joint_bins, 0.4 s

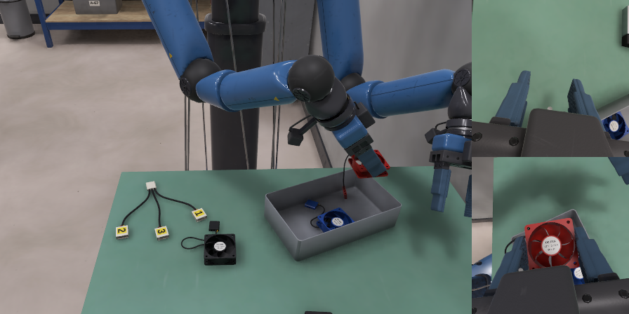R joints -42 31 86 31 -95 -48, 439 269 151, -11 60 -79, 99 17 0, 60. L joints 33 12 112 29 -94 -26, 550 397 127, 62 -16 -77, -8 -99 14, 50. Torso joints 687. Camera 1093 20 631, -80 -1 -60, -2 100 1

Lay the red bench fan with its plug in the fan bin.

125 121 86 128 172 105 155 128 128 129 128 128 128 135 128
